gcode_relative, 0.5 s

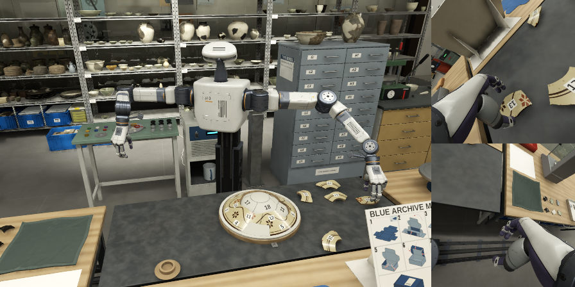R 452 -370 213, -35 -1 -94, 94 0 -35, 49, tips 15 15 124, 24 79 125, 6 79 125, -10 40 66, -22 39 59. L 226 801 51, -5 1 -100, -95 -32 4, 67, tips 15 -6 125, 24 -88 126, 7 -88 126, -10 -40 66, -22 -39 60. Base. Camera 1601 513 849, -86 -31 -40, -33 94 -2

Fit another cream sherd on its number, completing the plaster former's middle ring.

T1 G91 G1 X0.0 Y0.0 Z0.0 A0.0 B0.0 C0.0 S48.7
T2 G91 G1 X-1.5 Y-1.1 Z-27.6 A0.0 B0.0 C0.0 S66.9
